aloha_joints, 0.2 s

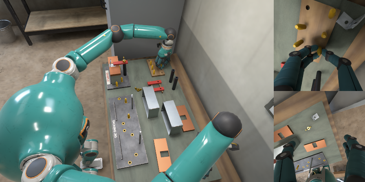R joints 127 56 -75 62 -78 105 -37, 613 -206 197, 0 0 -100, -27 -96 0, 126, tips 0 -75 146, 12 74 147, -12 74 147. L joints 113 70 -89 54 -71 92 27, 609 415 46, -10 -5 -99, 93 34 -11, 4, tips 0 13 146, 12 -11 147, -12 -6 146. Torso joints 388. Base. Camera 350 -397 854, 8 61 -79, 99 -11 1
[1.970, 1.225, -1.557, 0.937, -1.245, 1.598, 0.480, 0.03, 0.000, 0.013, 0.146, 0.012, -0.011, 0.147, -0.012, -0.006, 0.146, 2.222, 0.976, -1.317, 1.091, -1.357, 1.838, -0.650, 1.00, 0.000, -0.075, 0.146, 0.012, 0.074, 0.147, -0.012, 0.074, 0.147, 0.388, 0.000, 0.000, 0.000]

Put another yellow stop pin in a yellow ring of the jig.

[1.972, 1.225, -1.556, 0.937, -1.245, 1.600, 0.480, 0.00, 0.000, 0.001, 0.141, 0.012, 0.000, 0.143, -0.012, 0.000, 0.143, 2.222, 0.976, -1.317, 1.091, -1.357, 1.838, -0.650, 1.00, 0.000, -0.075, 0.146, 0.012, 0.074, 0.147, -0.012, 0.074, 0.147, 0.388, 0.000, 0.000, 0.000]
